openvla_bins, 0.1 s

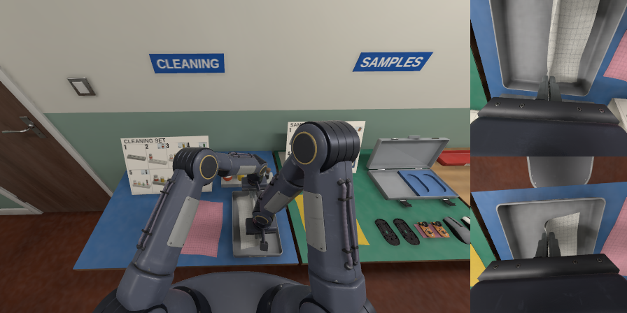R 95 328 727, 0 70 71, -100 4 -4, 3. L 85 190 861, 0 70 71, -100 4 -4, 2. Base. Camera 805, 0 -70 -71

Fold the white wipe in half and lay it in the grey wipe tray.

134 132 133 128 128 128 13 134 132 133 128 128 128 0 128 128 128
